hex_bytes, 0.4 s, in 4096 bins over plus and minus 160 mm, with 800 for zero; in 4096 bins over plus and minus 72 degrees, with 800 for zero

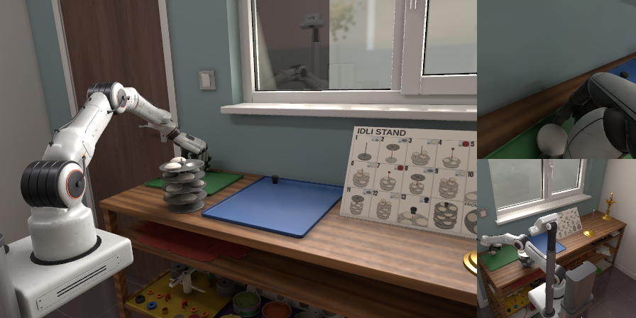R -214 460 1623, 1 98 21, 100 0 -4, 30, tips 21 31 177, 21 103 178, 9 62 95, -14 57 85, -30 58 77. Base. Camera 1312, -1 25 97, 100 6 0

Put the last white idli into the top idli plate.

71E83E4D581D7FF771E478008008008087F47FA80080D7F97F58157EC800800800800800800
